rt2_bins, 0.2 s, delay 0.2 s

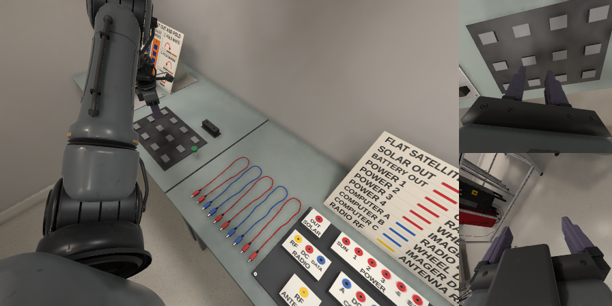R -416 -257 949, -78 -20 -59, 15 86 -49, 94. L 107 799 895, -1 0 -100, 5 -100 0, 36. Base. Head 72 52. Camera 184 72 1462, 20 59 -78, 95 -32 0

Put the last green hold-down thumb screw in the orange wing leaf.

0 128 128 128 128 128 128 0 133 120 128 128 128 178 156 128 128 128 128 128
